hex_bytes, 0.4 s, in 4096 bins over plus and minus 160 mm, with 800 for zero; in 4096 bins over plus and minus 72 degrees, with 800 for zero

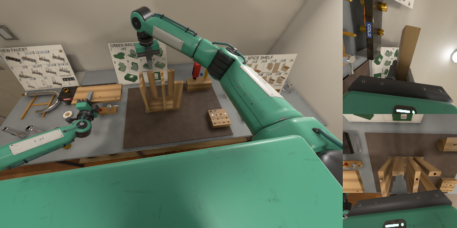R -114 402 555, 1 100 -4, 95 1 32, 0. L -445 496 428, -14 1 99, 1 -100 1, 18. Base. Head -9 58. Camera 705, 0 85 52, 100 0 0

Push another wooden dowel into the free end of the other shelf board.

741C2A7907EF850815D167FA80B7F1800800800FFF800800800800800
